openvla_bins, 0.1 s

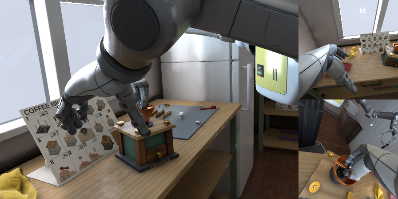R -28 26 1038, 7 98 17, 43 12 -89, 11, tips 16 36 133, 26 61 135, 6 65 135, -12 47 60. L -64 37 445, 15 71 68, 95 9 -31, 104, tips 9 10 133, 25 -112 135, 6 -113 135, -11 -113 131. Base. Camera 473, -8 -97 -23

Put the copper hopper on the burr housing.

128 130 129 128 128 128 0 128 128 128 128 128 128 128 128 128 128 128 128 128 128 128 128 128 128 255 128 128 128 128 128 128 128 128 128 128 128 128 128 128 128
